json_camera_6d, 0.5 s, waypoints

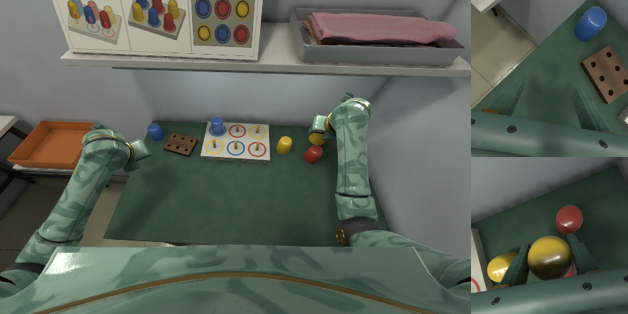R 315 -93 637, 11 5 99, 98 17 -12, 52. L -331 4 570, -24 9 97, 87 -42 25, 70. Base. Head 0 58. Camera 605, 0 -53 -85
{"right": {"position": [0.315, -0.093, 0.637], "rotation": [0.170, -0.985, 0.027, 0.979, 0.166, -0.119], "gripper": 0.052}, "left": {"position": [-0.331, 0.004, 0.570], "rotation": [-0.427, -0.904, -0.027, 0.871, -0.419, 0.255], "gripper": 0.070}, "base": [0.000, 0.000, 0.000], "head": [0.001, 1.012]}

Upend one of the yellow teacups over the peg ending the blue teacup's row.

{"right": {"position": [0.138, -0.150, 0.674], "rotation": [-0.060, -0.998, 0.034, 0.998, -0.059, 0.027], "gripper": 0.048}, "left": {"position": [-0.331, 0.004, 0.570], "rotation": [-0.427, -0.904, -0.027, 0.872, -0.419, 0.255], "gripper": 0.070}, "base": [0.000, 0.000, 0.001], "head": [0.000, 1.012]}
